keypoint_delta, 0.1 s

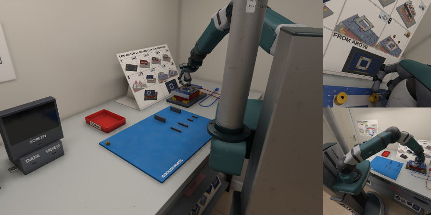R 140 410 1156, 0 100 0, -26 0 96, 4, tips 9 33 106, 27 60 108, 6 44 70. Base. Camera 478, 1 43 90, 100 -2 0

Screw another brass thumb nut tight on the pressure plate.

R500500500499500505502500496t501505500i499494499m500500500 B500500500
